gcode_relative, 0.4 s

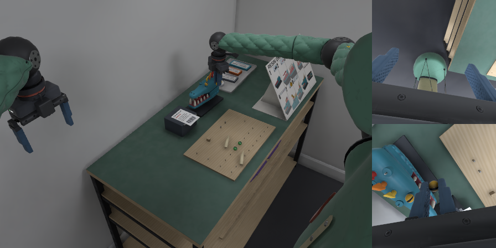R 804 -743 178, 0 0 -100, -90 43 0, 15. L 784 115 498, 0 0 -100, 0 -100 0, 110. Base. Camera 153 374 1007, 46 -60 -65, -81 -58 -4

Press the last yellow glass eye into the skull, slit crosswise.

T1 G91 G1 X67.1 Y-0.1 Z12.7 A-0.1 B-0.1 C15.2 S0.0
